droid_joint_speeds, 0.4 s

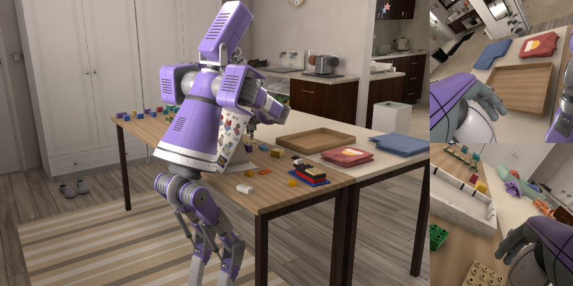R joints 85 -1 -85 60 48 -32 19, 569 203 851, 14 18 -97, 61 76 23, 43, tips 15 18 124, 24 76 125, 7 76 125, -10 41 66. L joints 114 44 -73 66 106 -77 -38, 611 223 1113, 0 0 -100, -51 86 0, 46, tips 15 -17 124, 23 -78 125, 6 -78 125, -10 -41 66. Torso joints 454. Base. Camera -1127 -1201 1498, 67 68 -30, 70 -71 -3

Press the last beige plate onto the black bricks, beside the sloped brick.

[0.00, 0.00, 0.00, 0.00, -0.01, 0.00, 0.00, 0.48, 0.000, -0.030, 0.005, -0.007, 0.034, 0.005, -0.005, -0.050, -0.032, 0.000, 0.000, 0.000, 0.00, 0.00, 0.00, 0.00, 0.00, 0.00, 0.00, 0.52, 0.000, 0.000, 0.000, 0.000, 0.000, 0.000, 0.000, 0.000, 0.000, 0.000, 0.000, 0.000, 0.000, 0.000, 0.000, 0.000]
